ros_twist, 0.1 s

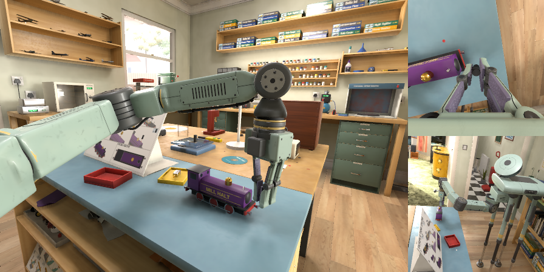R 679 -187 76, 0 0 -100, -31 -95 0, 14. Base. Camera 258 -315 294, 80 56 -20, 57 -82 2

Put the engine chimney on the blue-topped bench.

twist: {linear: {x: -0.017, y: -0.052, z: -0.057}, angular: {x: -0.06, y: -0.05, z: -1.68}}
gripper: {position: 0.010}
cmd_vel: {linear: {x: 0.000, y: 0.000}, angular: {z: 0.00}}
